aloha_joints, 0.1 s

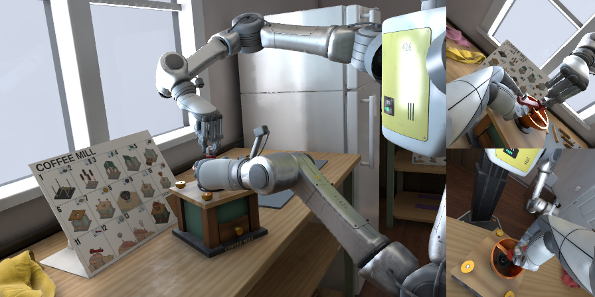R joints 94 58 -105 87 -35 72 75, 550 -156 246, -1 -2 -100, -67 75 -1, 10, tips 15 31 134, 17 66 136, 7 49 68, -11 46 60. L joints 14 13 -38 124 17 -46 86, 546 -78 215, 5 -97 -24, -100 -5 0, 9, tips 16 -33 135, 16 -69 135, 7 -47 80, -11 -43 71. Torso joints 751. Base. Camera 514 845 473, 0 -97 -23, -100 2 -8
[0.247, 0.225, -0.655, 2.170, 0.303, -0.803, 1.504, 0.09, 0.016, -0.033, 0.135, 0.016, -0.069, 0.135, 0.007, -0.047, 0.080, -0.011, -0.043, 0.071, 1.639, 1.019, -1.832, 1.516, -0.603, 1.257, 1.308, 0.09, 0.015, 0.031, 0.134, 0.017, 0.066, 0.136, 0.007, 0.049, 0.068, -0.011, 0.046, 0.060, 0.751, 0.000, 0.000, 0.000]

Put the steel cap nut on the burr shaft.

[0.247, 0.225, -0.655, 2.169, 0.302, -0.803, 1.504, 0.08, 0.016, -0.033, 0.135, 0.016, -0.069, 0.135, 0.007, -0.047, 0.080, -0.011, -0.043, 0.071, 1.644, 1.156, -1.866, 1.691, -0.602, 0.907, 1.689, 0.00, 0.018, 0.047, 0.130, 0.019, 0.050, 0.131, 0.007, 0.049, 0.067, -0.011, 0.046, 0.060, 0.751, 0.000, 0.000, 0.000]
